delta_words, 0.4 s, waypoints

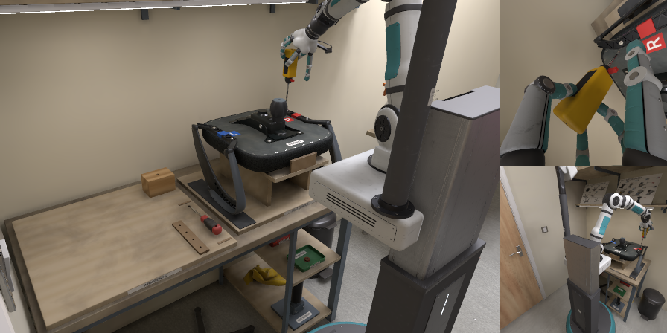R 167 317 1538, -41 73 54, -81 -2 -59, 40, tips 0 -30 144, 96 -31 142, 16 22 146, -18 20 146, -89 -29 145. Base. Camera 791, 1 46 89, 100 -2 0

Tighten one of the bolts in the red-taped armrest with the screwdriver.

R down 8 tipaway 0 close 15t501531481i500500500m502477490r502475488l500500499 B500500500
